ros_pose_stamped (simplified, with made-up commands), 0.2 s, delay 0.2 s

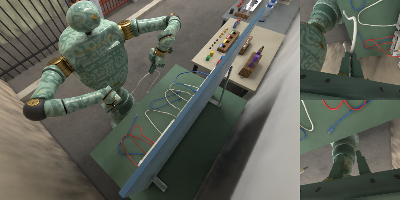R 346 -140 1065, -14 1 -99, -1 -100 -1, 30. L 385 150 1224, -15 -41 -90, 94 -35 1, 5. Base. Camera 829 -223 1859, -41 31 -86, 68 73 -6
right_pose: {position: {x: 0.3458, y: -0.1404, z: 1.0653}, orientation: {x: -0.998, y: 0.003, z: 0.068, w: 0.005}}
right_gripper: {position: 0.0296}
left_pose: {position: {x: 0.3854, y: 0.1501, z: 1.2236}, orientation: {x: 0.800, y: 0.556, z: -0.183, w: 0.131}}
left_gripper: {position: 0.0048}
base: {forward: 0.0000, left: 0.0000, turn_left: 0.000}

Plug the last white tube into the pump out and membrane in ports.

right_pose: {position: {x: 0.3455, y: -0.1401, z: 1.0655}, orientation: {x: -0.998, y: 0.003, z: 0.067, w: 0.005}}
left_pose: {position: {x: 0.3849, y: 0.1505, z: 1.2238}, orientation: {x: 0.800, y: 0.556, z: -0.183, w: 0.131}}
left_gripper: {position: 0.0000}
base: {forward: 0.0255, left: -0.0274, turn_left: 0.058}
